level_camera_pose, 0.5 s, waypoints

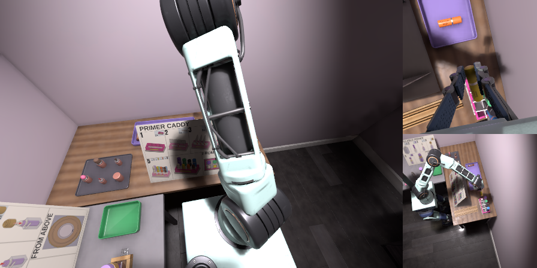R 38 535 587, -20 97 16, -14 -19 97, 21. Base. Head -10 54. Camera 735, 0 81 59, 100 0 0
R510634397480597516486481597021 B500500500 E500500

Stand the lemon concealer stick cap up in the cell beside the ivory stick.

R525633399448573544530467590000
